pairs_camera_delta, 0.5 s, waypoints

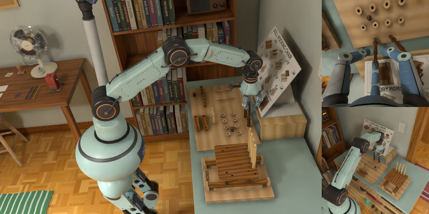R 429 -9 1509, 14 76 63, 62 -56 54, 29, tips 0 -22 147, 20 11 146, -20 11 146. Base. Camera 1165, -15 -76 -63

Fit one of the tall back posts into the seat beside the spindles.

position x=+3 y=+15 z=+13 rotation rx=+0.0 ry=+0.1 rz=-0.1 grip=-1 thumb thumb_x=+0 thumb_y=+2 thumb_z=+0 index index_x=-1 index_y=+0 index_z=+0 middle middle_x=+1 middle_y=-1 middle_z=+0
